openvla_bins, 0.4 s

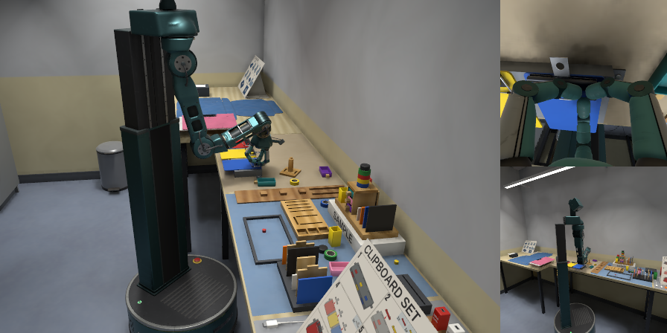R 31 -13 1840, -18 87 46, -36 38 -85, 7, tips 0 -12 136, 11 6 137, -10 6 136. Base. Camera 1569, 1 -92 -40

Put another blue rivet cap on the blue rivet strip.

128 128 128 128 128 128 7 128 125 131 132 133 133 124 131 132 128 128 128
